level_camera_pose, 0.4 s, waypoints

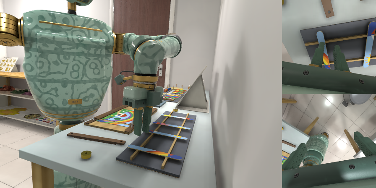R -420 -84 245, 0 100 0, -88 0 -48, 110. L 12 174 448, -1 100 0, 70 0 71, 22. Base. Camera 240, 1 16 99, 100 -5 0
R395479311500600500412500452110 L503543362499600500570500571022 B500500500

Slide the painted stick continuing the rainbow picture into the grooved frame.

L508544354500600500538500593022
